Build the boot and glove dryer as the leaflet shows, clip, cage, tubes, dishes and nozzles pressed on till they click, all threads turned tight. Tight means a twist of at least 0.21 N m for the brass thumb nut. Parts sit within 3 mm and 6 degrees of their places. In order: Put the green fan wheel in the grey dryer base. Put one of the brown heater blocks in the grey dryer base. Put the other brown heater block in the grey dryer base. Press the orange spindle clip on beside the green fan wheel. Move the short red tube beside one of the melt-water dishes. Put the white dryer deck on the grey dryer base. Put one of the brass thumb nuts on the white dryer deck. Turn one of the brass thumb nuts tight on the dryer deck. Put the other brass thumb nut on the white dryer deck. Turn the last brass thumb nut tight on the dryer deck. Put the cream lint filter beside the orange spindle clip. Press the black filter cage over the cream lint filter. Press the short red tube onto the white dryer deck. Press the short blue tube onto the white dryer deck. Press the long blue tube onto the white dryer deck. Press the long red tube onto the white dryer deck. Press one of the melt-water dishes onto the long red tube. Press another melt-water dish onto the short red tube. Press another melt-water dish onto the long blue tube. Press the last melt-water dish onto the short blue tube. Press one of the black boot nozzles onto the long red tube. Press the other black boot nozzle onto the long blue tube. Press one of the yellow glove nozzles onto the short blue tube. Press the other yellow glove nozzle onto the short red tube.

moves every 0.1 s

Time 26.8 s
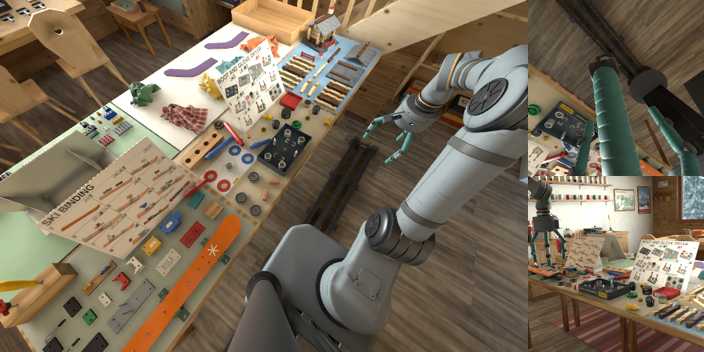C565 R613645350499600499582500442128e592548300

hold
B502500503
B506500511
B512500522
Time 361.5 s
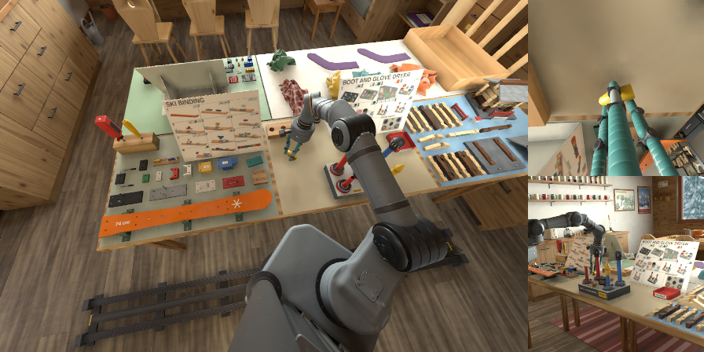C565 R533696373484598488585507448038e561600330

B480520509
B487512506
B495505503
hold
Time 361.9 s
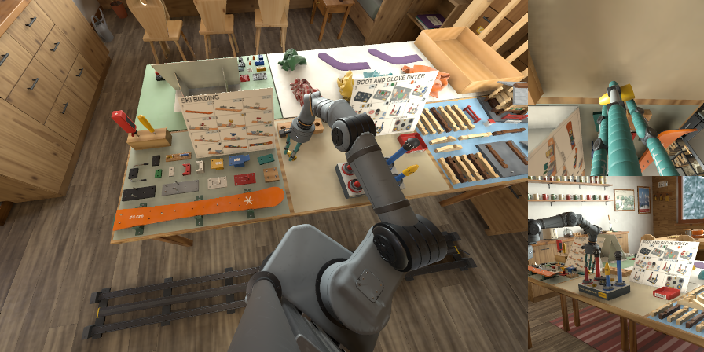C565 R533696373484598488585507448038e562600330

hold
hold
hold
hold
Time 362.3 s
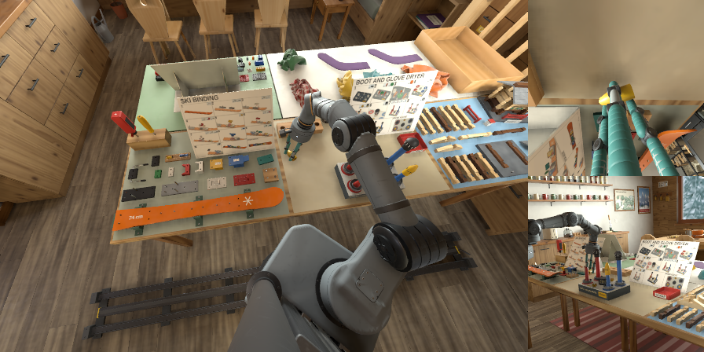C565 R533696373483598488585508448038e561600330

hold
hold
hold
R500488500
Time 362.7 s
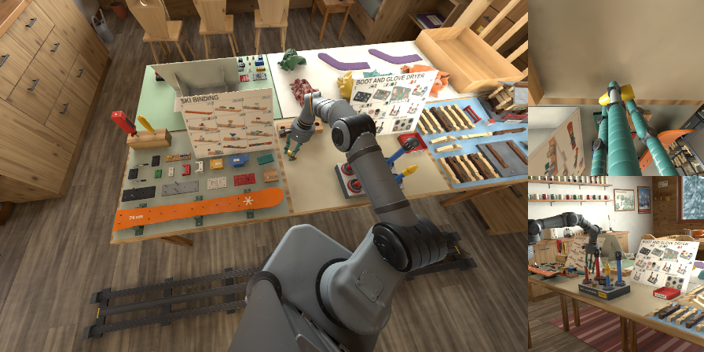C565 R533696372484598487585508448038e561600330

R500475500
R501461499
R501453498
R504450496501499502500
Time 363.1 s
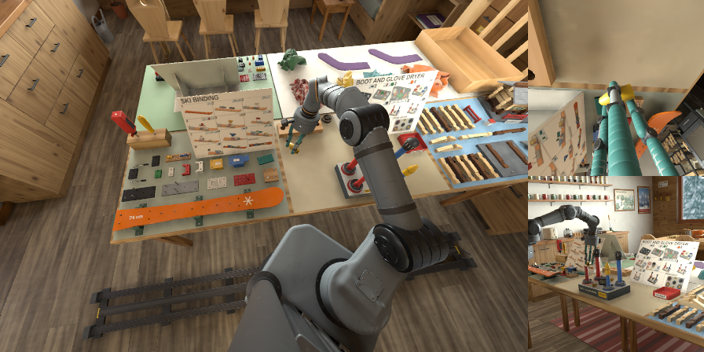C565 R533678373483598489585509449038e562590327

R509452493503498505500
R519456487506497510500
R527461482508496514500
R534470478511495517500e550481451
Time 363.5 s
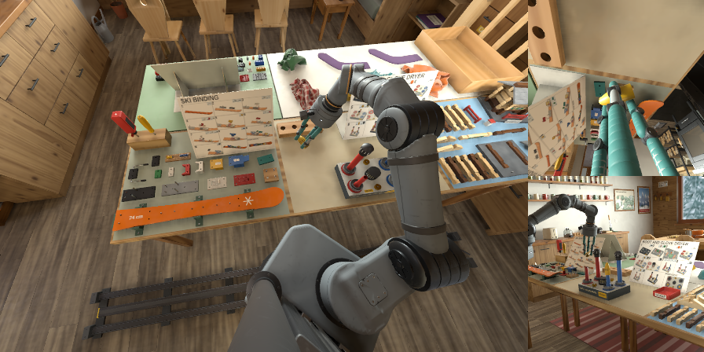C565 R542659367468595499585529455038e575575314

R537478476514494519500e551486448
R539482474515494521500
R540484474516494521500
R540485474516494520500
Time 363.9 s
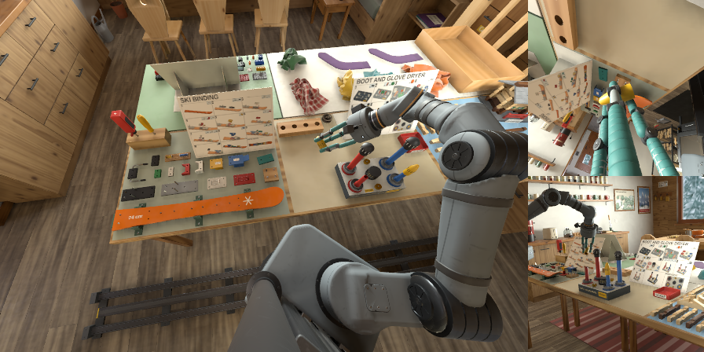C565 R560651356440579516574562473038e596569291

R541486473517495519500
R541485474518495519500
R541485473519496519500
R541485474519497519500e540525474
